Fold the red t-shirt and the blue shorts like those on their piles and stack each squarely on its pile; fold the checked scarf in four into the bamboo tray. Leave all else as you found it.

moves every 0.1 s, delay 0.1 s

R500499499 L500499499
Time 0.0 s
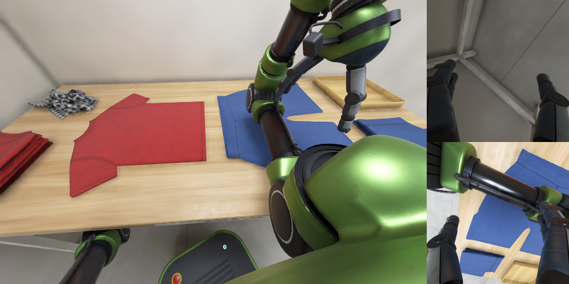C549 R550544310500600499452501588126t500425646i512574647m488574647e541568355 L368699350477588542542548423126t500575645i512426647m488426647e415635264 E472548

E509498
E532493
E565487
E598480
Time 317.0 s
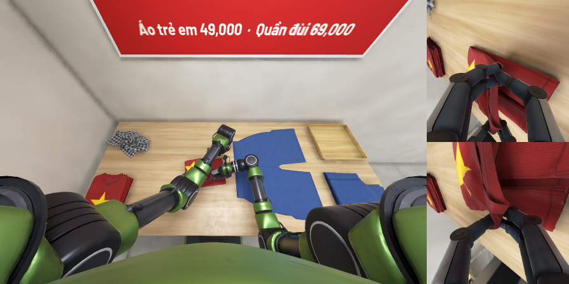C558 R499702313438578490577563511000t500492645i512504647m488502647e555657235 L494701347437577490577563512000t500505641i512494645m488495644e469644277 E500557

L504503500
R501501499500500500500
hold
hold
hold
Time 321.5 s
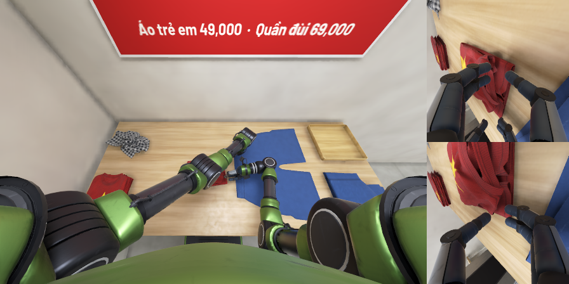C558 R522706313429570490569572510022t500480645i512519646m488519646e554657240 L516706349429569490569572511022t500521645i512481647m488481646e490625291 E500557

R511476496501500491500 L510477498501500491500
R506474494501500490500 L505474497501500490500
R503474493501500490500 L502474495501500490500
R502475492501500491500 L500475495501500491500
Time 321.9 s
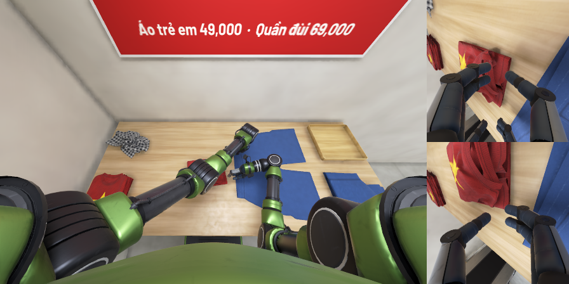C558 R526698313436576491575565511022t500480645i512519646m488519646e554657237 L521698349436576491576564512022t500521645i512481647m488481646e488629288 E500557

R501479493501500493500 L500479495501500493500
R500484494501500494500 L499483496501500495500
R499490496
L499494498
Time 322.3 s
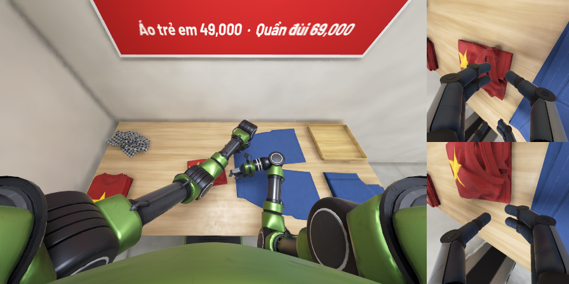C558 R527692311442581492580558512022t500480645i512519646m488519646e553656234 L521692348443582492581558512022t500521645i512481647m488481646e483634284 E500557

hold
hold
hold
hold
L495500498500500498500t500509500i500491500m500491500
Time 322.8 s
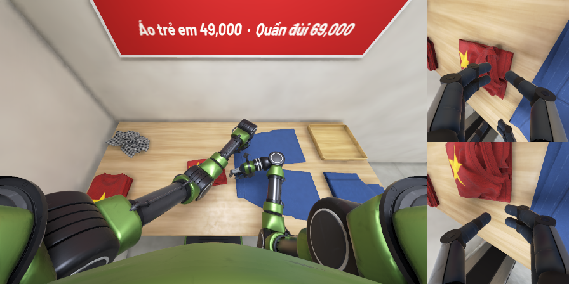C558 R527691311443582492581557512022t500480645i512519646m488519646e553656233 L521691348443582492581558512022t500521645i512481647m488481646e483635284 E500557

L490500498500500496500
R499499499 L482501497501500494500
L476502496501500491500t500503500
L471504496501500489500
